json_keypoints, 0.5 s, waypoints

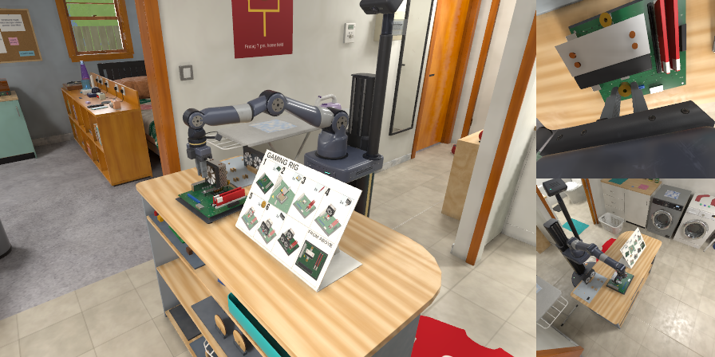R 727 -75 132, -4 0 -100, -6 100 0, 21. Base. Camera 1255 1066 666, -55 -73 -42, -80 61 -2
{"arm": {"points": [732.1, -75.7, 252.4, 728.4, -96.1, 132.4, 726.0, -54.9, 132.6]}, "base": [0.0, 0.0, 0.000]}

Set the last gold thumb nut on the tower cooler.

{"arm": {"points": [732.0, -80.4, 219.7, 728.3, -97.1, 99.6, 726.3, -61.3, 100.0]}, "base": [0.0, 0.1, 0.000]}
